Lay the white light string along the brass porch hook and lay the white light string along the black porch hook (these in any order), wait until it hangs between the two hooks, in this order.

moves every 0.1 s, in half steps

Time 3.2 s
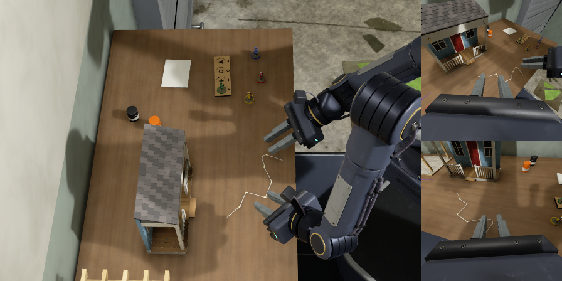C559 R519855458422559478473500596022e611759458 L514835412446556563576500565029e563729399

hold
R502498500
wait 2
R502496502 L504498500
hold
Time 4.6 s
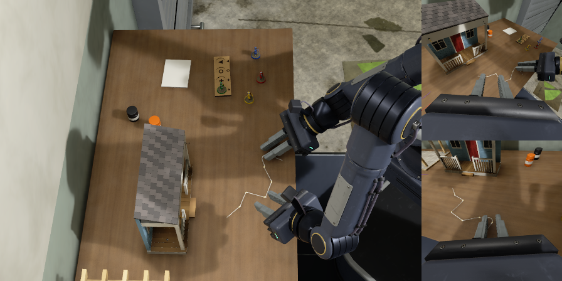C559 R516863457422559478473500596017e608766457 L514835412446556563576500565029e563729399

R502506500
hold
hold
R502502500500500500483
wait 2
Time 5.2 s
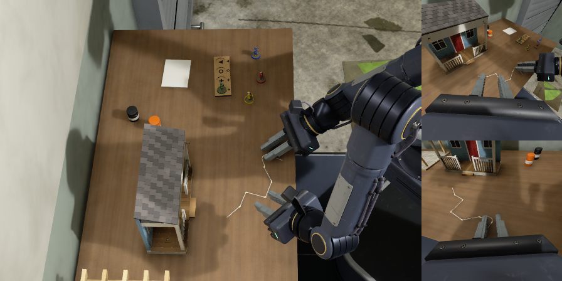C559 R516863457422559478473500596014e608767457 L514835412446556563576500565029e563729399

hold
R500502502
hold
hold
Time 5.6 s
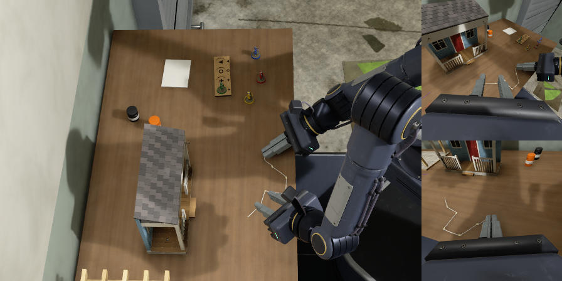C559 R516863457422559478473500596002e608767457 L514835412446556563576500565029e563729399

hold
hold
R500488502500500500500 L502500502
R500470500 L502502506
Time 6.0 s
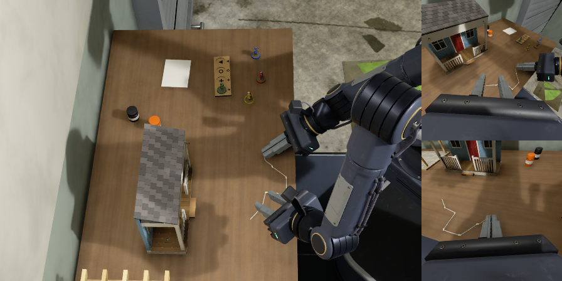C559 R516863457422559478473500596002e608766457 L514835412446556563576500565029e563729399

R498448498500498502500 L502504508
R496436494500496502500 L501504510498498500500
R493424492498496502500 L501506512
R489420487498496502500 L501508512498498500500
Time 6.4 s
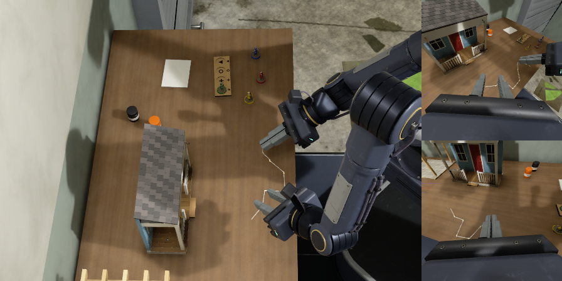C559 R515850456422558476471500596002e611756462 L514836414446557562575500566029e563729399

R485416483500494504500 L501508512500496498500
R483416481 L501508512
R483420481498496502500 L501508512498498500500
R479418479498494502500 L501508512498498500500
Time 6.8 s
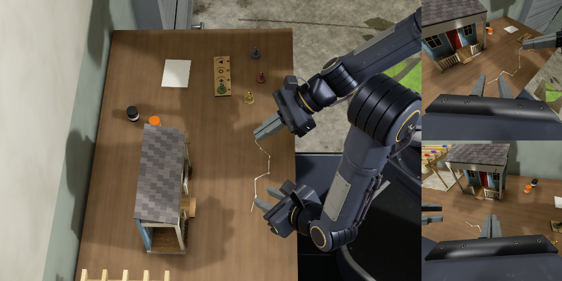C559 R511833452422556473468500595002e614746471 L514839416445558560574500567029e562730399

R479420479498494502500 L501508514498498500500
R477420477500496502500 L501508512498496498500
R476420474500496504500 L501508512
R476420474498496504500 L501508512
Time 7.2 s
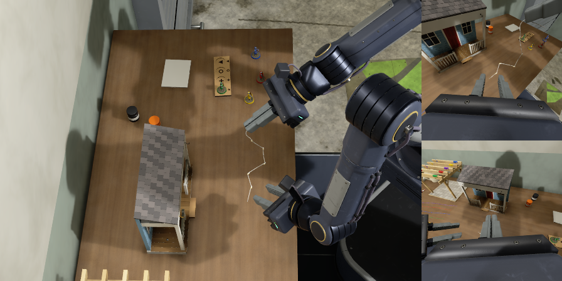C559 R506816447422555470464500593002e613740486 L514841419444559559572500569029e561730399

R479430479498496502500 L501508510500498500500
R483442483498496502500 L502504508
R487456485 L502504508498498500500
R493468488500496502500
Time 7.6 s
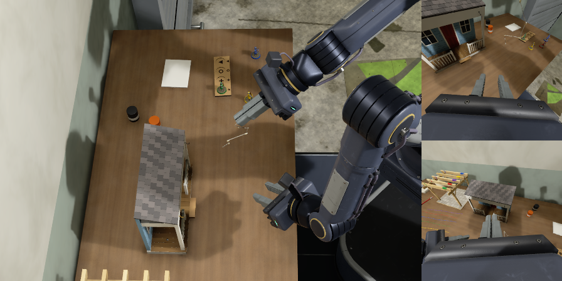C559 R501803443422553468462501593002e610742499 L513842421444559558571500570029e560731399

R498482492
L504498500
R502498498
L502498500
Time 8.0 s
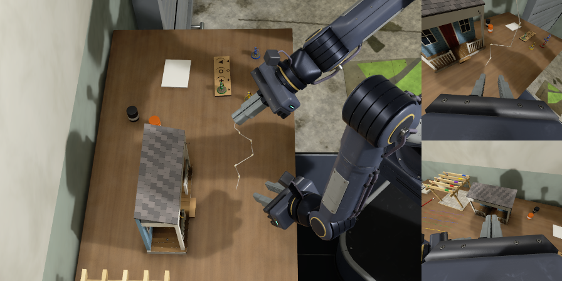C559 R500801442422553467461500592002e609743500 L513842421444559557571500570029e560731399

hold
hold
hold
hold
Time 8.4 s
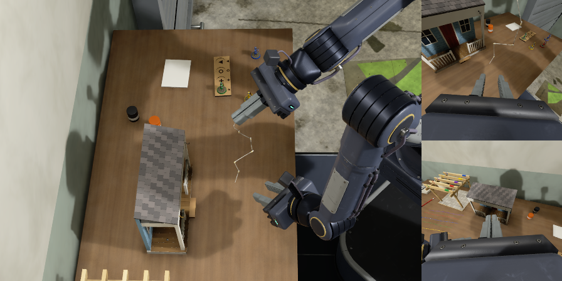C559 R500801442422553467461500592002e609743500 L513842421444559557571500570029e560731399

hold
hold
hold
hold
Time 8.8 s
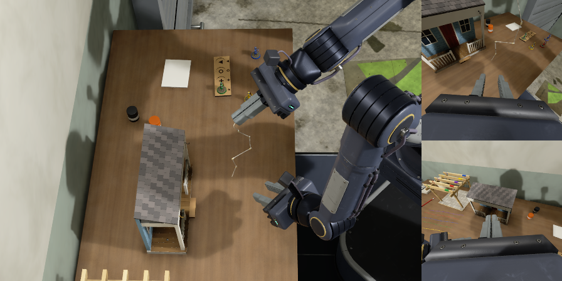C559 R500801442422553467461500592002e609743500 L513842421444559557571500570029e560731399

hold
hold
hold
hold
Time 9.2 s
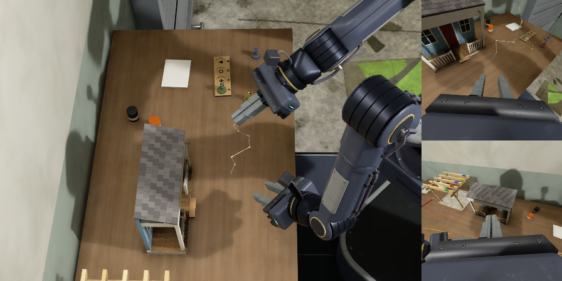C559 R500801442422553467461500592002e609743500 L513842421444559557571500570029e560731399

hold
hold
hold
hold
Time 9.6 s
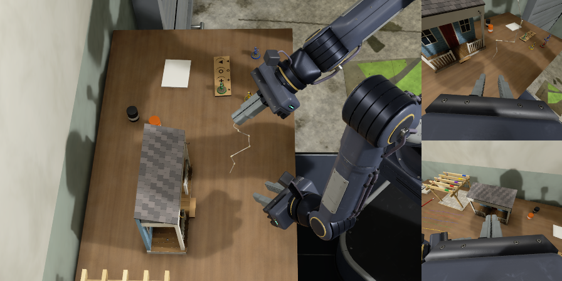C559 R500801442422553467461500592002e609743500 L513842421444559557571500570029e560731399

hold
hold
hold
hold
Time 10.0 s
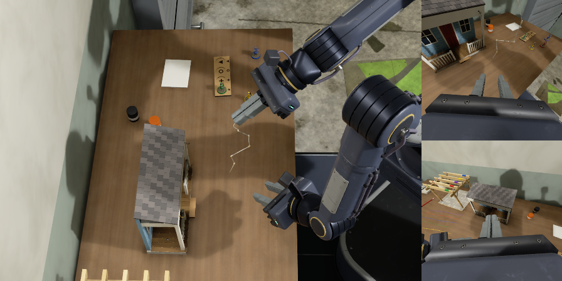C559 R500801442422553467461500592002e609743500 L513842421444559557571500570029e560731399

hold
hold
hold
hold
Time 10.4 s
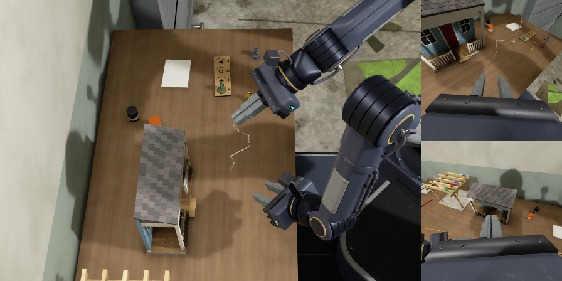C559 R500801442422553467461500592002e609743500 L513842421444559557571500570029e560731399

hold
hold
hold
hold
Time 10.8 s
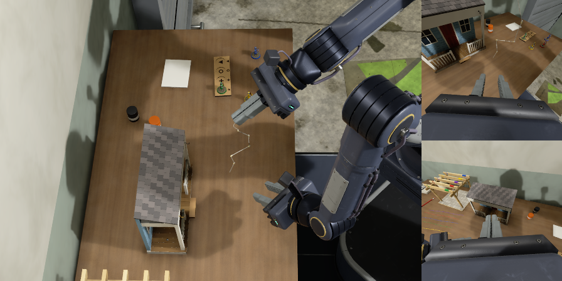C559 R500801442422553467461500592002e609743500 L513842421444559557571500570029e560731399

hold
hold
hold
hold
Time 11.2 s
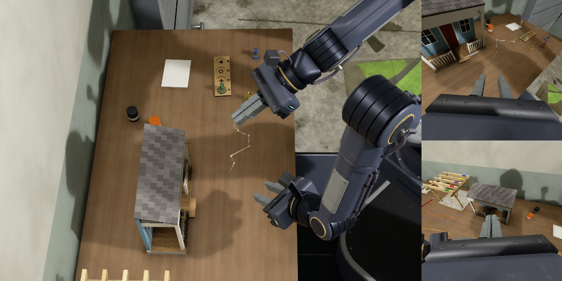C559 R500801442422553467461500592002e609743500 L513842421444559557571500570029e560731399

hold
hold
hold
hold
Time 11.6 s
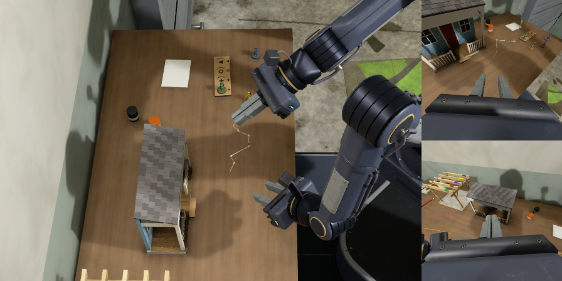C559 R500801442422553467461500592002e609743500 L513842421444559557571500570029e560731399

hold
hold
hold
hold
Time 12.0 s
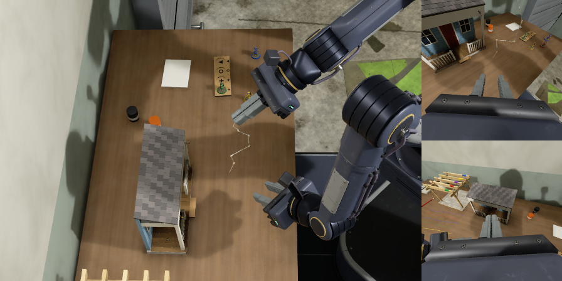C559 R500801442422553467461500592002e609743500 L513842421444559557571500570029e560731399

hold
hold
hold
hold
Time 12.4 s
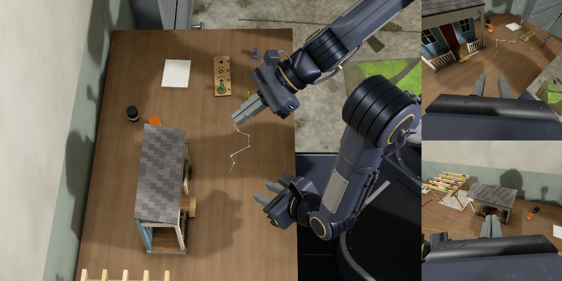C559 R500801442422553467461500592002e609743500 L513842421444559557571500570029e560731399

hold
hold
hold
hold
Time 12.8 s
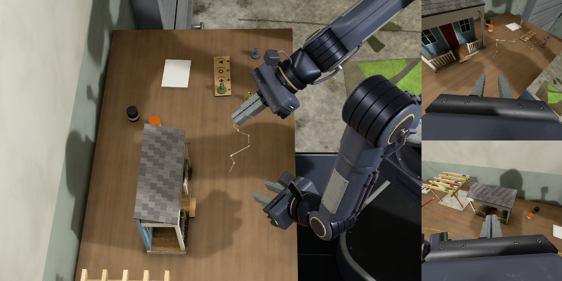C559 R500801442422553467461500592002e609743500 L513842421444559557571500570029e560731399

hold
hold
hold
hold
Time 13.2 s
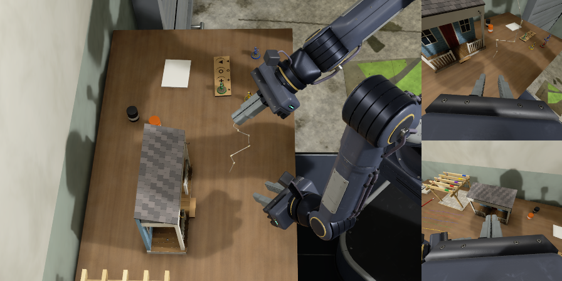C559 R500801442422553467461500592002e609743500 L513842421444559557571500570029e560731399

hold
hold
hold
hold
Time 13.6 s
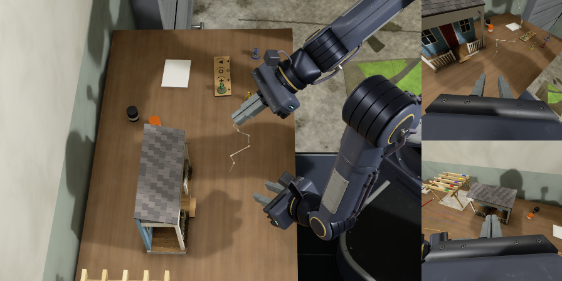C559 R500801442422553467461500592002e609743500 L513842421444559557571500570029e560731399

hold
hold
hold
hold
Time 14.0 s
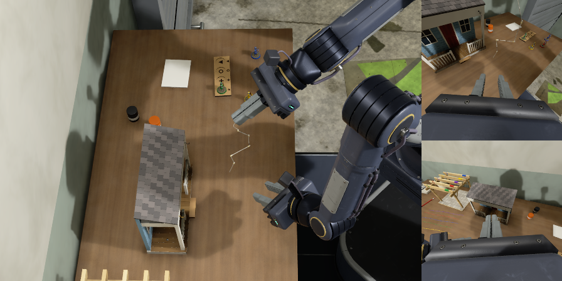C559 R500801442422553467461500592002e609743500 L513842421444559557571500570029e560731399

hold
hold
hold
hold
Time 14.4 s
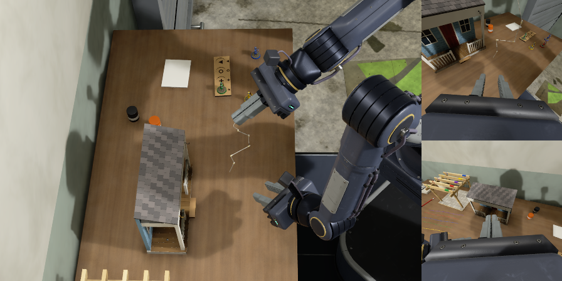C559 R500801442422553467461500592002e609743500 L513842421444559557571500570029e560731399

hold
hold
hold
hold
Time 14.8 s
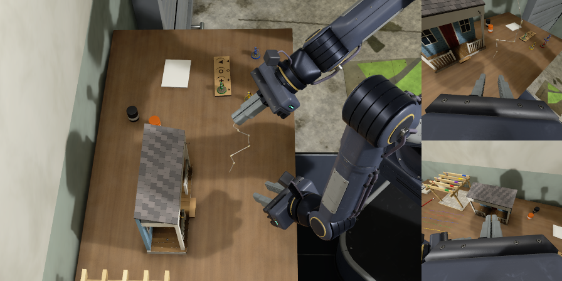C559 R500801442422553467461500592002e609743500 L513842421444559557571500570029e560731399

hold
hold
hold
hold
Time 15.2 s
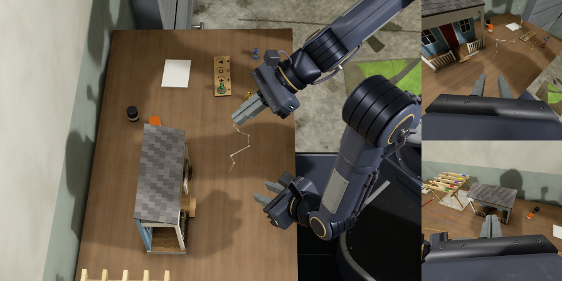C559 R500801442422553467461500592002e609743500 L513842421444559557571500570029e560731399

hold
hold
hold
L491510513500502504496
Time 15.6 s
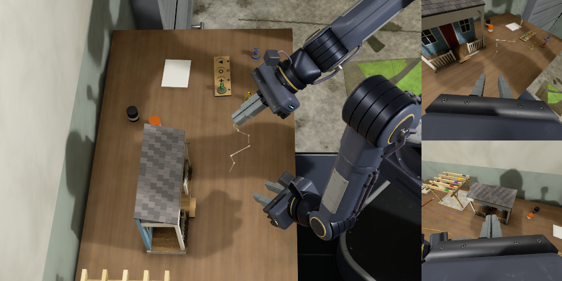C559 R500801442422553467461500592002e609743500 L513842421444559557571500570029e560731399

L476522529499504510500e471530476
L466530540499506516500
L459534544499508518500
L457534547499508518500
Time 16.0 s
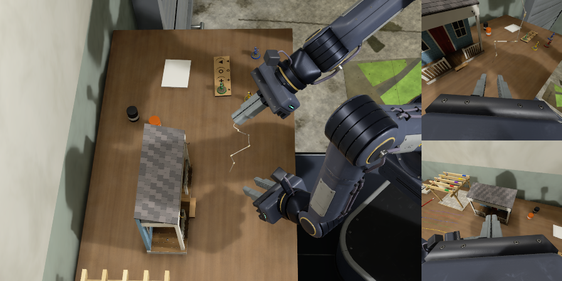C559 R500801442422553467461500592002e609743500 L506849429441554560574507567025e552739394

L459528548499508518500
L463520542501506516500
L470516534501504512500
L478510527499504510500
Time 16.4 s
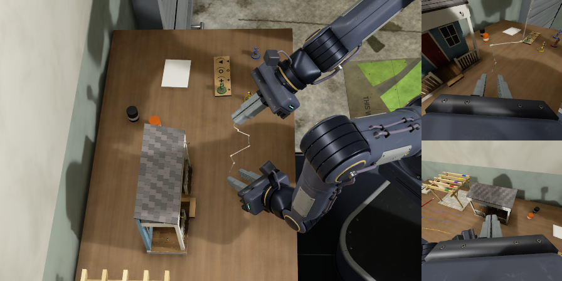C559 R500801442422553467461500592002e609743500 L498854437438548563576515563025e543749392

L485504519
L493500510500502504500
hold
hold
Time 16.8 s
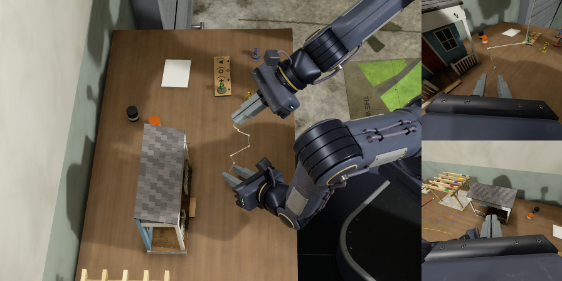C559 R500801442422553467461500592002e609743500 L495855441438545564576518562025e541751393

L504498498500500500476
hold
hold
hold
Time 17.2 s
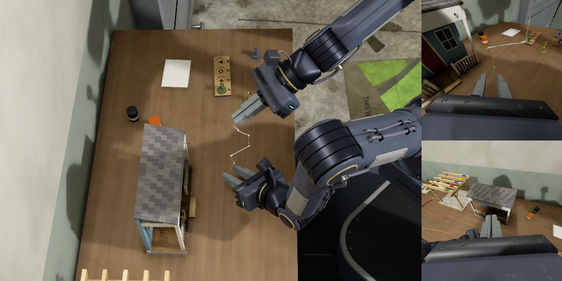C559 R500801442422553467461500592002e609743500 L495855440438545564576518562025e541751393

hold
hold
hold
hold
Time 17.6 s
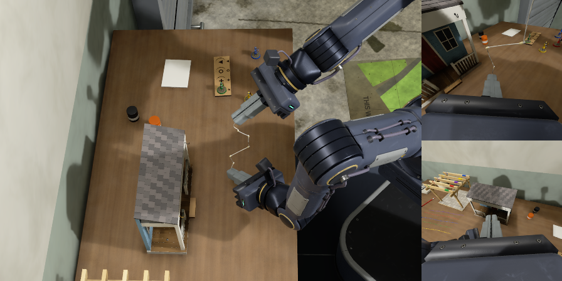C559 R500801442422553467461500592002e609743500 L495855440438545564576518562000e541751393

hold
R500508506500502500500 L499490484500494498500
R493518514 L494480466500486496500
R487528519 L489470445502480492500
